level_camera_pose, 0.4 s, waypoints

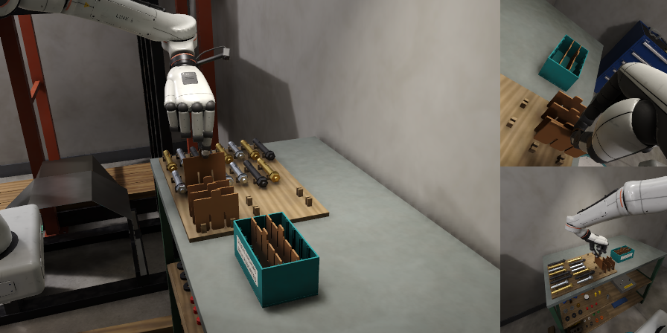R -119 387 1009, 1 100 -7, 25 -7 -97, 0, tips 22 57 176, 23 76 178, 9 63 91, -14 58 80, -31 59 73. Base. Camera 553, -1 40 92, 100 3 0
R470597502501600493525493403000t500500500i500500500m500500500r500500500l500500500 B500500500

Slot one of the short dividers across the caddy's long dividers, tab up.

R476582491501600493525493403000t501513495i503485494m500501498r500502499l500500499
